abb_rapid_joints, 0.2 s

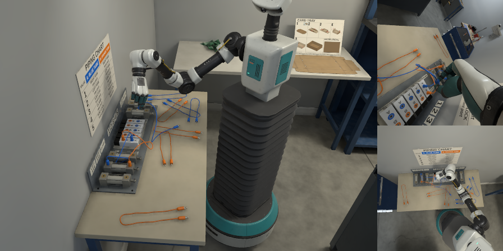R joints 43 24 99 56 -109 -52, 549 -285 1091, 22 -11 -97, 36 93 -2, 1, tips 15 36 124, 16 58 125, 6 46 62, -10 43 56, -22 42 51. Torso joints 399. Base. Camera 1138 718 1864, -53 -59 -61, -75 66 2
MoveAbsJ [43.0,24.3,99.0,55.6,-108.9,-51.9], vmax, fine, tool0;
g_MoveTo 0.9;
Set_thumb [15.3,35.8,123.7];
Set_index [15.8,58.0,125.1];
Set_middle [6.1,45.6,62.3];
Set_ring [-10.5,43.3,55.6];
Set_little [-21.7,41.7,51.0];
Set_torso [399.3];
Set_base [0.0,0.0,0.0];

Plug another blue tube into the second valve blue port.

MoveAbsJ [46.2,22.3,89.7,49.7,-108.3,-37.9], vmax, fine, tool0;
g_MoveTo 0.4;
Set_thumb [18.0,60.1,113.6];
Set_index [20.9,33.7,114.0];
Set_middle [6.0,45.0,63.0];
Set_ring [-10.2,42.9,55.7];
Set_little [-21.2,41.6,51.0];
Set_base [0.1,-0.1,0.0];
